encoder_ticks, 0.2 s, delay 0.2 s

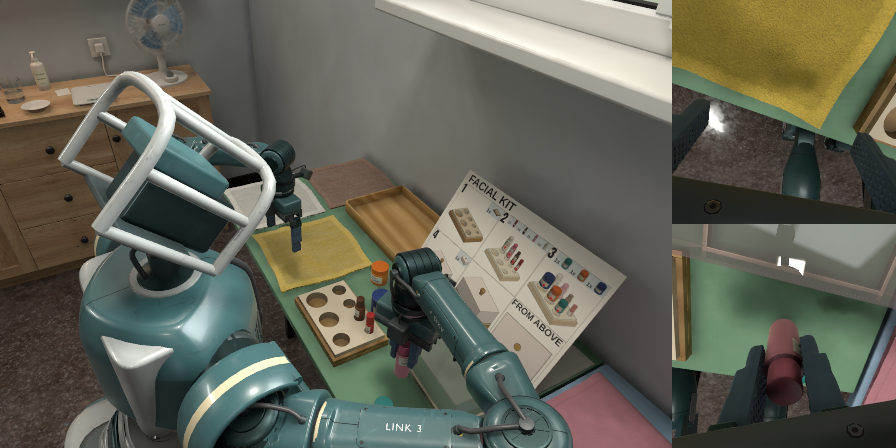R joints 109 50 -98 124 -77 88 -122, 360 -171 121, 0 0 -100, 26 -97 0, 26. L joints 98 67 -85 125 99 -98 58, 360 265 126, 0 0 -100, 0 -100 0, 110. Torso joints 253. Base. Camera -69 -556 823, 47 66 -59, 82 -58 1
3283,2616,928,3460,1175,3050,663,26,3162,2812,1078,3465,3179,932,2711,110,253,0,0,2048

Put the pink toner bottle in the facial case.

3328,2519,938,3420,1233,3048,894,23,3161,2813,1078,3465,3178,933,2710,110,253,0,0,2048
